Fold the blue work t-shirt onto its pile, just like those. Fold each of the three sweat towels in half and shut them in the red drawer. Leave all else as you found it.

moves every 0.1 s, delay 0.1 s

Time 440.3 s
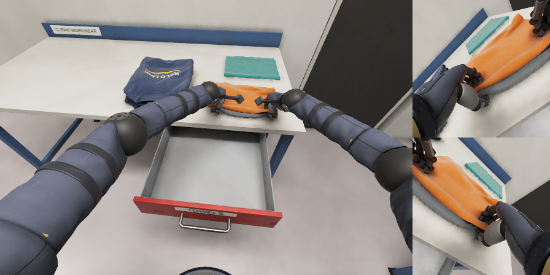C549 R568636398501598519504481598041t516523624i521578625m504580625r488580621l472582609e597581292 L516636407505598519474519405051t515483624i521419625m504417625r488417622l473416609e458578314 E506549

Rt500492500i501507500m500502500r499504500l500501500 Lt499507500
Rt500496500m500502500 L499506500t499507500i500498500
R500505501t500503500i500499500m500499500r500494500l500494500 L499507500t500503500i500502500m500503499r500502500l500502500
Rt501511500i499494500m500496500 Lm500503500
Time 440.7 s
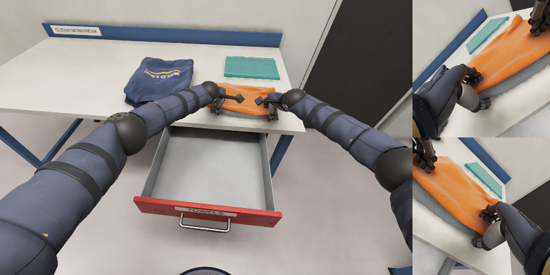C549 R568636398501598519504481598058t515512624i521585625m504584625r487585621l472585609e598581292 L516636407505598519474519405054t515486624i521417625m504417626r488417622l473415609e458578314 E506549

Rt501520498i499489500m500494499 Li500503501
Rt502527495i499486499m500492499 Lm499503500
Rt501515497i500490499m500493499r500495500l500497500 Lt500499500i500502500m500501499r500506500l499505500
R501504500t499485502i501500500m500499501r501500500l500501500 Lt501489499i500506499m500503499
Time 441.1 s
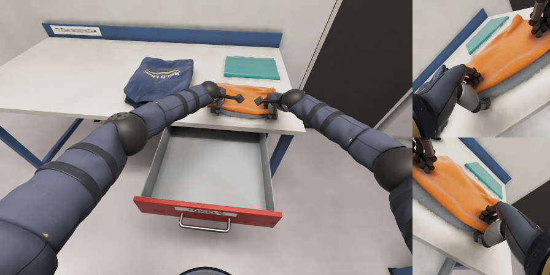C549 R568636398501598519504481598034t516530623i521577625m504579625r487578621l472579609e597581292 L516636407505598518474519405052t515486624i521419626m504419626r488418622l473417609e458578314 E506549

R501505500t498475504i501504501r500501500 Lt501478497i500511498m500506499l500504500
Rt498476502i500504500r500503500 Lt502472494i500514498m500508499r500503500l500502500
Rt500491500i500504500 Lt499507501i500499500m500500501r500498500l500498500
Rt500495500r500502500 Lt499518503
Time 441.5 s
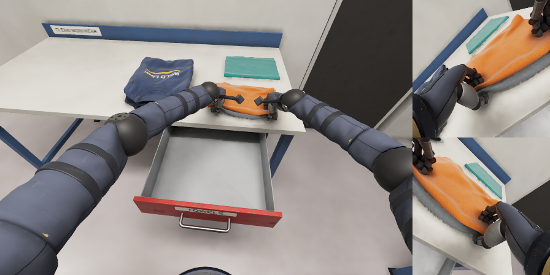C549 R568636398501598519504481598047t515516624i521577625m504578625r487578621l472580609e597581292 L516637407505598519474520405023t516464621i521427624m504425624r488424622l472422609e458578314 E506549

Lt498524503i500494501r500496500
Lt500510501i500495501m500498501l500499500
R501506500r500501501 L499507501t500507501
Lt500506501r500499499
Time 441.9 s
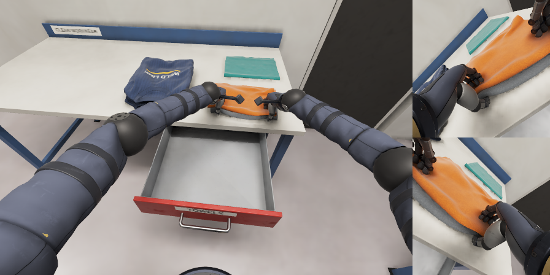C549 R568636398501598519504481598048t515515624i521578625m504578626r487579621l472580609e597581292 L516636407505598519474520405046t515483624i521422625m504422625r488421622l472420609e458578314 E506549

Rt500502500i500499500m500499500r500494500l500495500 Lt500498500i500501500m500501500r500506500l500505500
Rt501512499i500494500m500496499 Lt500491499i500505499m500503499
Rt502522496i500489498m500493498 L499507500t501483497i500509499m500505499
R501506501t502528493i500485497m500491498r500496500l500497500 Lt502478495i500512498m500506498l500502500
